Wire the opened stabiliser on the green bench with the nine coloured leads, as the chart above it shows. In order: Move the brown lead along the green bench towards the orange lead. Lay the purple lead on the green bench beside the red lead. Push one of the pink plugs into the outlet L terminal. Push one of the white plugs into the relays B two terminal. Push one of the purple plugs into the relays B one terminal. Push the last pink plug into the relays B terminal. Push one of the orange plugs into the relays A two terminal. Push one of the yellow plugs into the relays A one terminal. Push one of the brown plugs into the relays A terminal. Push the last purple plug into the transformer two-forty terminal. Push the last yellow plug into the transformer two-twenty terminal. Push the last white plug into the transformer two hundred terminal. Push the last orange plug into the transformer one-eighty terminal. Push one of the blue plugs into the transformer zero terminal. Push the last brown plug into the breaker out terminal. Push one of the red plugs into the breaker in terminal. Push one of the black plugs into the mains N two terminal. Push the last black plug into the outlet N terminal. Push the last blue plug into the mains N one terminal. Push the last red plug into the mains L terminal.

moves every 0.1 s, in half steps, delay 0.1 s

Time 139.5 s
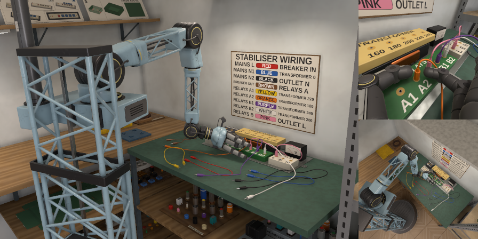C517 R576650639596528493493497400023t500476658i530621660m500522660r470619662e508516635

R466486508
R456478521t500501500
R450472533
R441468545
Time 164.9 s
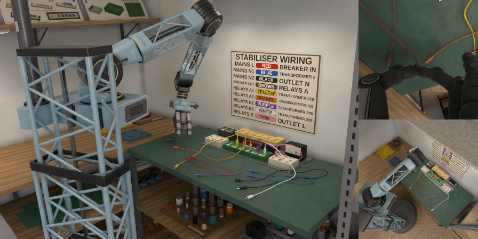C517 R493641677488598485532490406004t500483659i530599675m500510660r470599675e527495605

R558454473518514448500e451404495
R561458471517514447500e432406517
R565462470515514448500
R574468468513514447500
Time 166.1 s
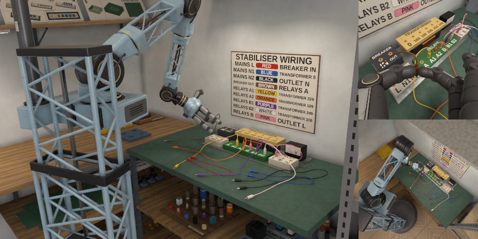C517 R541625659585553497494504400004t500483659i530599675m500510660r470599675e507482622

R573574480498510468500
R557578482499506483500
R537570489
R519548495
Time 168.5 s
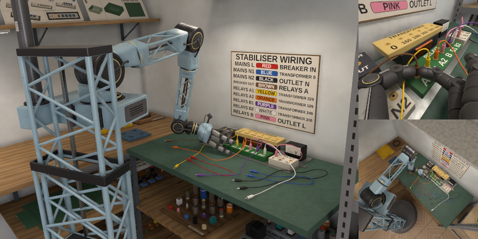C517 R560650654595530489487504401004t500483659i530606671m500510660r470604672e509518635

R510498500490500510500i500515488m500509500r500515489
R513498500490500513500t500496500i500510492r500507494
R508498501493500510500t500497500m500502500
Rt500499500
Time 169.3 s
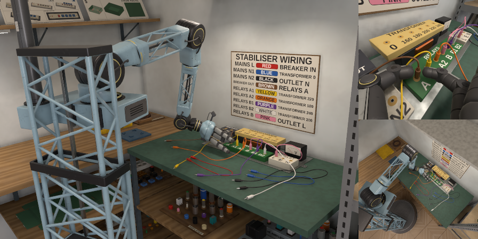C517 R562650654592537486487497401016t500479658i530625657m500518660r470625657e511514632

hold
Rt500504500m500496500
Rt500499500m500495500
Rt500504497i500498502m500492496r500498501
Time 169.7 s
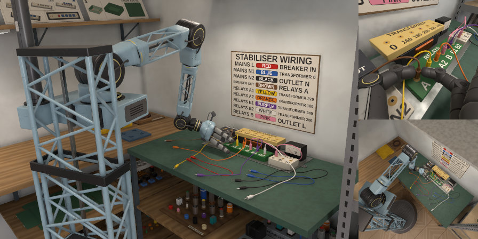C517 R562650654592537486487497401009t500483658i530625657m500515660r470625657e511514632

Rt500511494i500495505m500483490r500495504
Rt500516490i500491507m500476484r500493506
Rt500515491i500491507m500477485r500492506
Rt500515492i500492506r500492506
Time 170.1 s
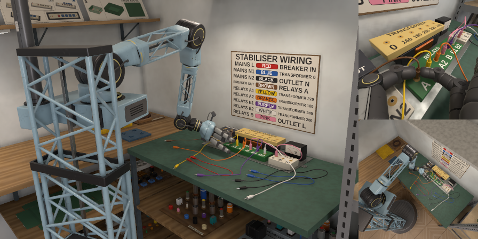C517 R562650654592537486487497401005t500484657i530618663m500512659r470619662e511514632

Ri500492505r500492506
R500506500i500492505r500492505
R500512500i500492505r500492505
R499516498i500492505r500492505
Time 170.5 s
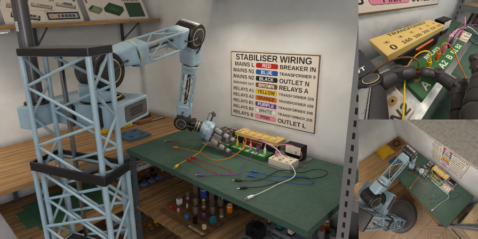C517 R562650654592537486487497401005t500485657i530608669m500512659r470609669e511514632

R499520498i500492505r500492505
R499520498i500492504r500492504
R499516498
R499512498
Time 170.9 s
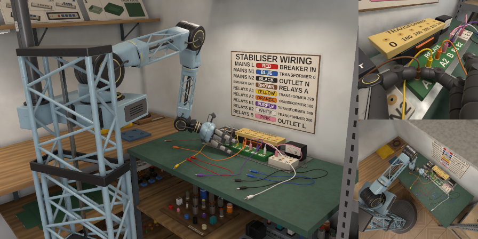C517 R562652654592537486487497401005t500485657i530599675m500512659r470599675e511516632

Ri500497501r500496501
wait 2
R500506497
R500500497
R500498497
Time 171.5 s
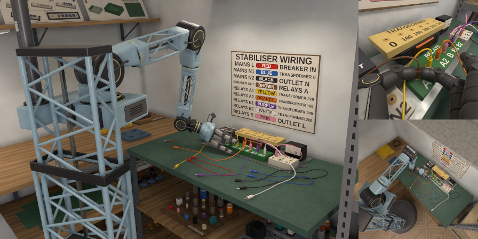C517 R562652654592537487487497401005t500485657i530595676m500512659r470594676e511516632

R499496498
hold
hold
Rr500501500
R502500499t500509494i500508496m500484490r500508496
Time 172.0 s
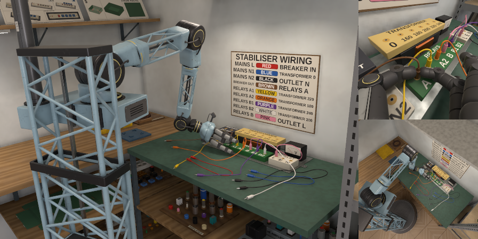C517 R562651654592537486487497401005t500485657i530595676m500512659r470594676e511515632

Rt500498499i500520489m500499497r500520489
R499498498t500491502i500522487m500509501r500523486
R497496500t500490502i500520487m500511501r500520487
R491494502t500490502i500513489m500512502r500514490
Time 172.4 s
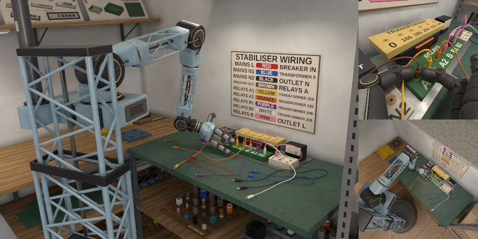C517 R562651654592537486487497401013t500480658i530614665m500516659r470614665e511515632

R479490506t500495500i500508493m500505501
R469484512t500499499m500501500
R459474522e485486509
R452468532
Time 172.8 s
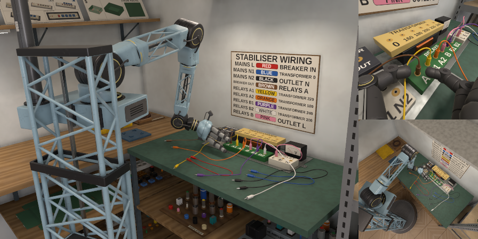C517 R557648656592537487487497401027t500474658i530624657m500524660r470624658e509513633

R443464544
R440460546
R445460517500502510500
R461462475503504523500
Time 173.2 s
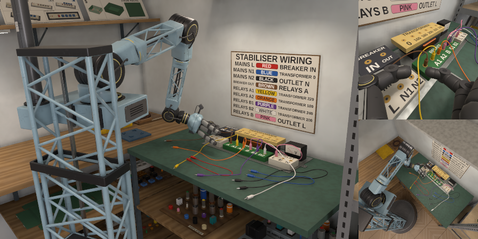C517 R544640664591539486487496401026t500474658i530624657m500524660r470623658e503505636

R469472440505506539500r500502498
R473482425506506554500
R472488418507506558500e567404373
R474492414508508557500e554408373
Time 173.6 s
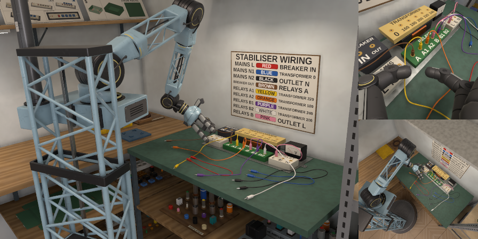C517 R538636652576563485485495401026t500474657i530624657m500524660r470623659e510491624

R476498410507508555500e541420380
R475500411506508554500
R476502410506506551500
R478504409508506550500
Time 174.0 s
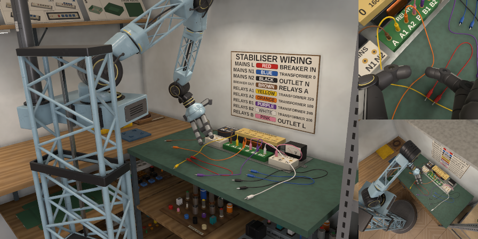C517 R532636634548586485482493402026t500475657i530624657m500524660r470623659e519474600

R478506409508508550500
R478508416508508547500e537484374
R482510421507506542500e537498378
R483510425508506540500e537510378
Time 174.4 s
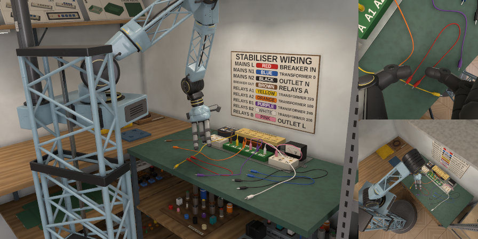C517 R527638616518598488480492402026t500475657i530624657m500524660r470623659e527468575

R484512424509506541500e534516380
R483514422509508544500e531524380
R486516425507508542500e531536380
R487518434508506540500e532546384
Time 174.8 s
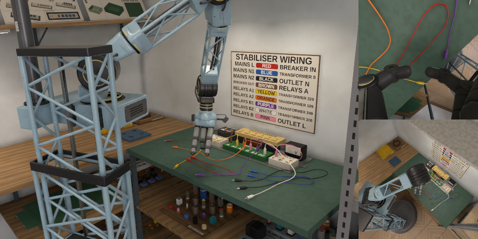C517 R523640601489599492478490403026t500475657i530624657m500524660r470623659e533470552

R488518439508506537500e529556384
R485520438508508537500e529572370
R483524432508508537500e524586361
R485528431508506534500e517586374
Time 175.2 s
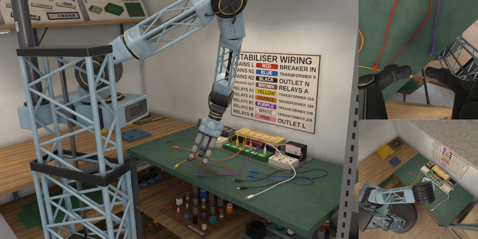C517 R520644588464593498476489404026t500475657i530624657m500524660r470623659e539480529

R487536444506504521500e509566417
R488536461503502510500
R494522482
hold
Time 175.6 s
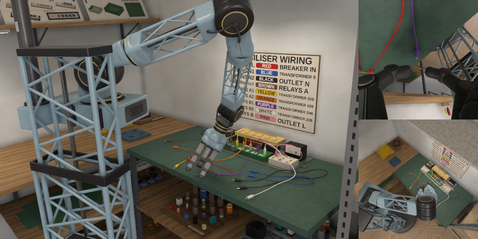C517 R517651577452587503475489404026t500475657i530624657m500524660r470623659e542495509

hold
hold
R504526499499498498500
R509552498500496500500
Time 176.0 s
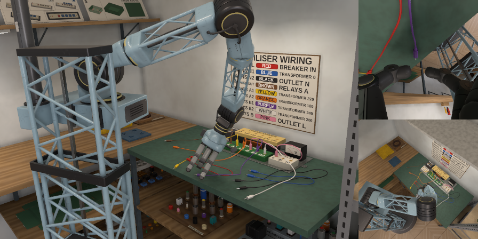C517 R517651577452588502475489404026t500475657i530624657m500524660r470623659e542495510

R507554500
R504538499
R500522500
R498514501
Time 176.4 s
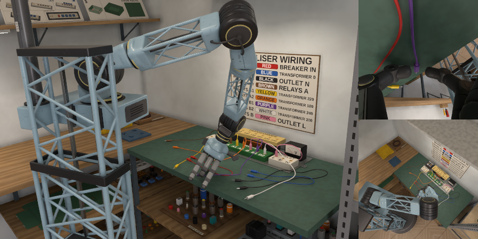C517 R518661577451587502477489403026t500475657i530624657m500524660r470623659e545504511

R500506500499500498500
hold
hold
hold
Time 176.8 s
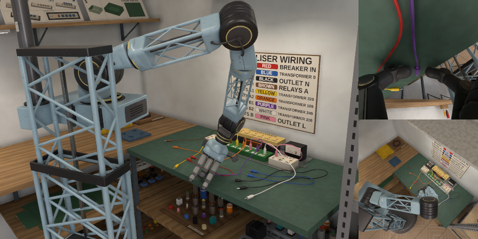C517 R518662577452588501477489403026t500475657i530624657m500524660r470623659e546505512

Rt500501501m500498500r500502498
Rt500505501m500495500
hold
Rt500504500m500495500
Rt500503500m500495500
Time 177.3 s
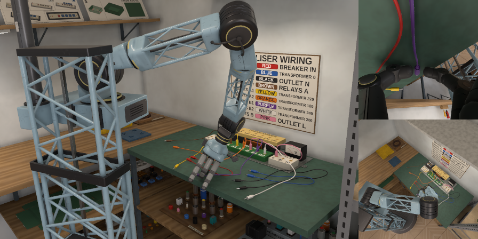C517 R518662577452588501477489403018t500478658i530624657m500519660r470622660e546505512

Rt500503500m500495500
Rt500503500m500495500
Rt500504500m500495500
Rt500504500m500495500
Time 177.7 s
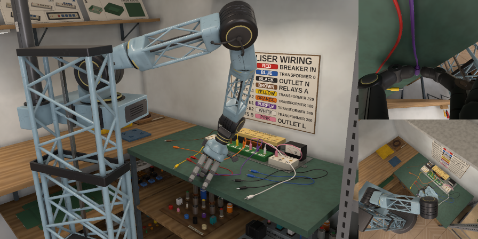C517 R518662577452588501477489403008t500482658i530624657m500513660r470622660e546505512

Rt500504500m500495500
Rt500500499m500500499
Rt500502498i500498502m500495497r500501499
Ri500496504r500500499
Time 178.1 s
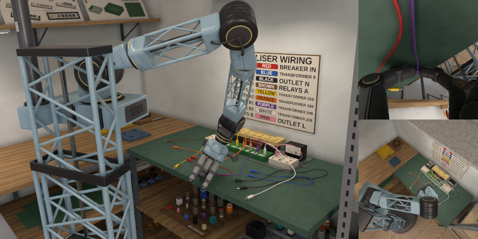C517 R518662577452588501477489403005t500483658i530624657m500511660r470622660e546505512

R500494500t500504498i500495505m500494497r500499500
R500484500i500494505m500493497r500499500
R500470500t500505498i500496503r500499500
R500458500t500505497i500496503m500492496r500500499
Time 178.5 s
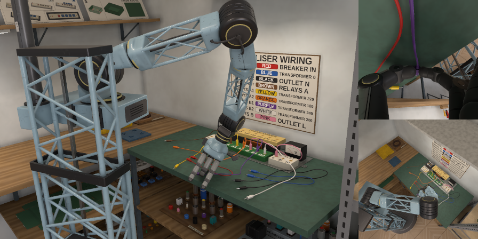C517 R518659577452588501477489403004t500483658i530618663m500511660r470614666e545502512

R498450501t500506497i500494505m500491495r500501500
R498450501i500492506m500490495r500501499
R500468500t500507496m500489494r500500499
Ri500497502r500497502
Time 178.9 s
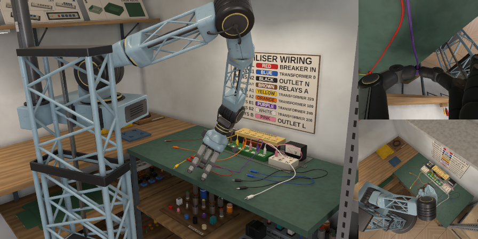C517 R518650577453588501477489403004t500483658i530612668m500511660r470613667e542496510

Rt500508495i500497502m500488493r500492505
Ri500496503r500492505
R501494502i500495503r500492505
R515468509498498494500i500497501r500493504
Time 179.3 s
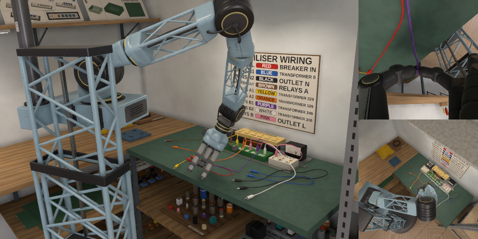C517 R518649577452588501477489403004t500483658i530608670m500511660r470605671e542495509

R531442521498496484500i500500499r500494503
R554430537494490466500t500509495i500497501m500486492e473418534
R572432548492486453500t500508496i500493503m500488493r500497501e472424539
R587440557490484445500t500509495i500492504m500486492r500497501e470416573
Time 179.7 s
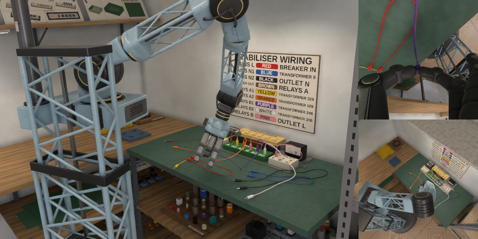C517 R529636584472596496480490402004t500483659i530602673m500510660r470598675e537480515

R596446563492482440500t500510494i500493503m500484491r500497501e464406614
R601450569492482440500t500512493i500495502m500482489e460412629
R605456568493484442500t500512492i500498501m500481488e462432625
R611462569496484442500t500514492m500480487r500501500e471458613
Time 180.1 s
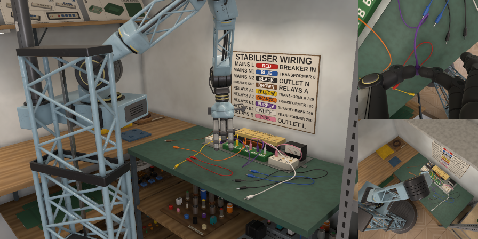C517 R551626597513599490489492401004t500483659i530595676m500510660r470595676e529464538

R614468569496484442500t500514491i500502499r500502499e486480597
R611476569499486443500t500515491i500503499m500479486r500503499e501506580
R611482566500486444500m500478486e514528565
R612490563501486442500t500515490m500478485e528550556
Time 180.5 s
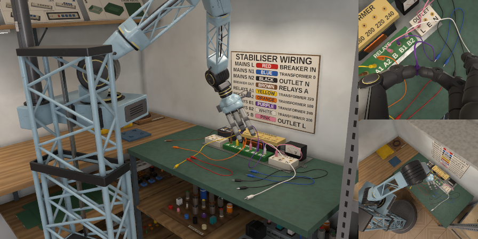C517 R571621610545589492495494400003t500484659i530598675m500510660r470598675e528462552

R612498563502486440500e539570554
R613510565504486439500t500516489i500499501m500477484r500499500e549592553
R613522562504486439500e553610553
R604538554505488451500t500517488i500497501m500476483r500497501
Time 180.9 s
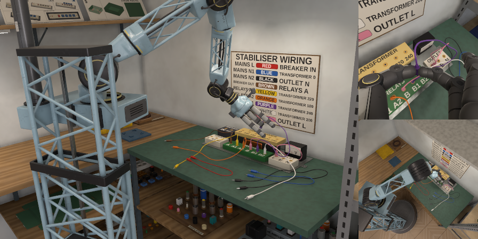C517 R595621623577564499503495400003t500483659i530599675m500510660r470598675e534474563

R590550545504492466500
R566554527503496480500
R539552515
R518536504i500499500r500499501
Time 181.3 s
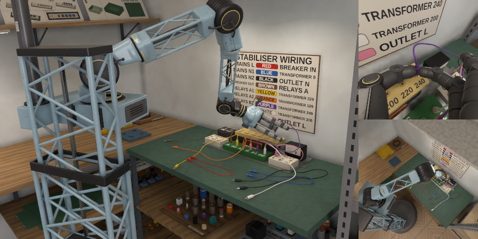C517 R612630632588548504507497400003t500483659i530596676m500510660r470596676e542495571

hold
R500504500t500517489i500499501m500477485r500498501
Rt500513491i500497501m500482489r500496501
Rt500510493i500496502m500487493r500496501
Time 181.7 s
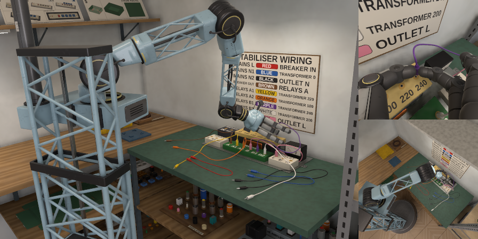C517 R614633632588547505507497400003t500483659i530595676m500510660r470594677e544500572

Rt500509494i500498501m500488494r500498500
Ri500501500r500501500
Rm500488493r500502499
hold
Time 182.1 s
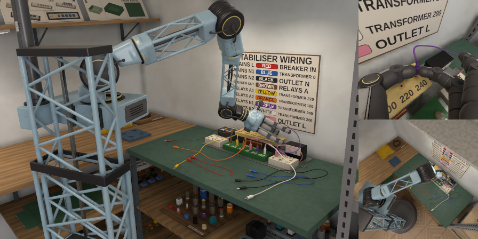C517 R614633632588547505507497400004t500484659i530593677m500510661r470592677e544500572

R500500500502500499500
R502504499509500495500
R502508499515500491500
R502512499514498492500t500510494i500501499m500486492r500501500
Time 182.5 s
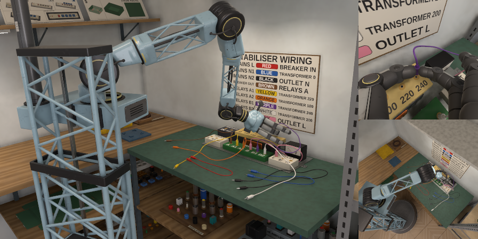C517 R614634632589545506507501400004t500484659i530593677m500510661r470593676e544501572

R500514500
R500514500
R500516500
R500516500
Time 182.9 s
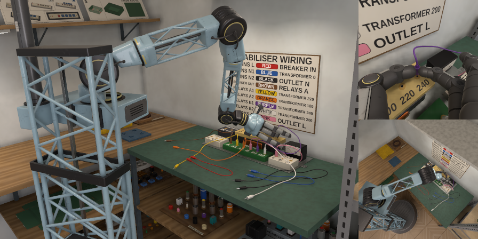C517 R614636632590542509508505400004t500484659i530594676m500510661r470594676e546505570

R500516500m500485491
R498514501t500512493m500483490
Rt500513492m500481488
Rt500515491m500478486
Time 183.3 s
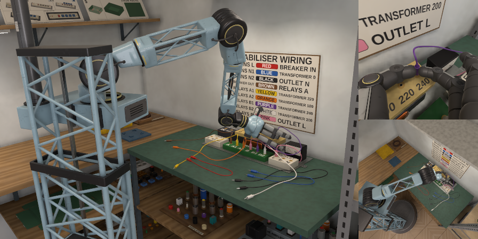C517 R614638632590542509508505400004t500484659i530594676m500510661r470594676e546507571

R500504500t500516490m500476484
R500504500500502500500t500518489m500474482
Rt500518488
Ri500501500r500501500
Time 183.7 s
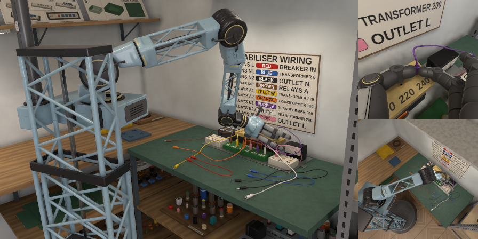C517 R614639632590542509508505400003t500484660i530594676m500510661r470594676e546508571

R500502500t500513491i500508496m500482487r500508496
R502500499498500501500t500504496i500517491m500496495r500520489
R503498500497498502500t500497498i500522487m500507499r500520488
R506498501495496504500t500496499i500518489m500509500r500518488
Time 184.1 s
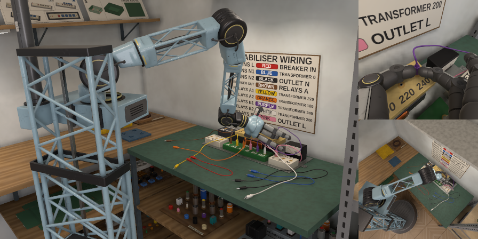C517 R614639632590543509508504400004t500483659i530606671m500510660r470607670e546507571

R510498500490492507500t500495499i500514489m500509501r500515488
R513500500487488510500t500497500i500509493m500504501r500512490
R508500501490492507500t500499500r500509492
R503498500r500505495
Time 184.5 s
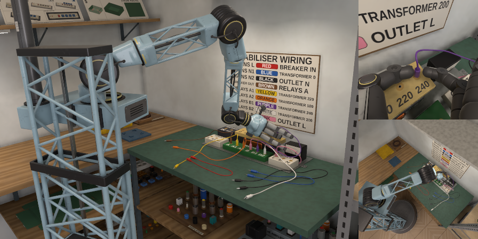C517 R616639633587548511514498401016t500479658i530621661m500519660r470625657e545504571

R498498501498500501500i500504496r500503497
R500498500i500503497
Rr500501499
R500500500i500504496r500500501
Rt500503500i500503497m500497500r500498502
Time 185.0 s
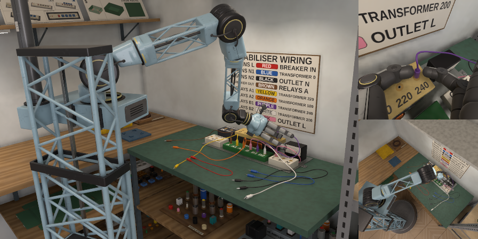C517 R616638633587548511514497401016t500479658i530622659m500519660r470628654e545503571

R500500500t500505500m500495500r500497503
Rm500495500
Rt500499500i500503497m500495500
Rt500501499m500497498
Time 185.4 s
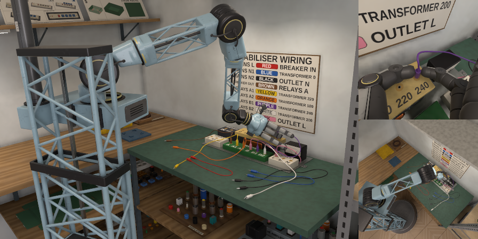C517 R617639633587549511514497401010t500482658i530622660m500515660r470624658e545503571

Rt500507496i500501499m500488493r500498501
R501500502t500514492i500497502m500480487r500495505
Rt500516491i500494505m500476485r500492507
Ri500493505m500477485r500492506
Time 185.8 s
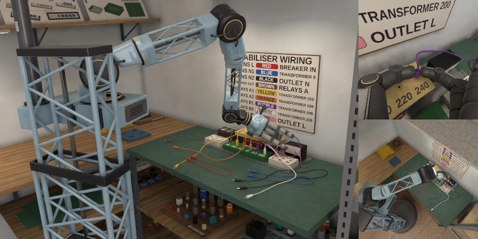C517 R617639633587549511514497401006t500483657i530619662m500513659r470620662e545503571

Ri500495504r500492506
Ri500496503r500493505
Ri500494504r500494504
Ri500497502
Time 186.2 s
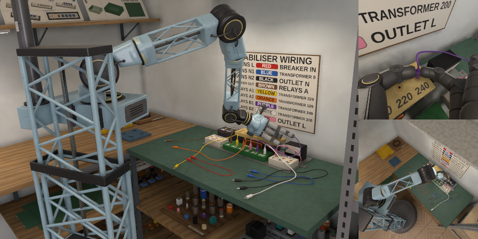C517 R617639633587549511514497401005t500484657i530611668m500512659r470611668e545503571

Rr500497502
R499502498i500498501r500496502
R499508498
R499512498
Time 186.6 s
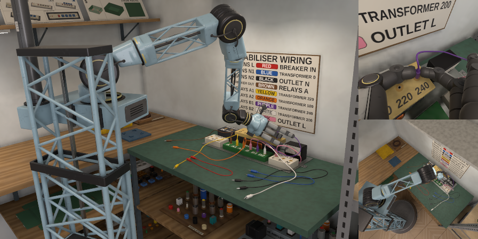C517 R617639633587548511514497401005t500484657i530606671m500513659r470605672e545504571

R497518500i500497501r500496502
R500520500
R499520498i500496502r500496502
R499518498i500494503r500496502
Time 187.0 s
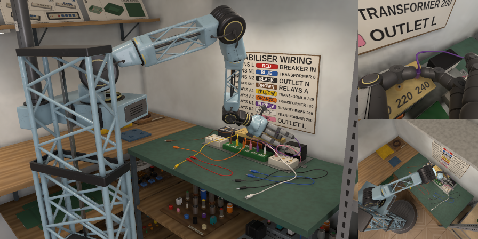C517 R617640633587548511514497401005t500485656i530603673m500513659r470601674e545505571

hold
hold
R499506498t500513494i500497501m500476485r500498501
R499500498
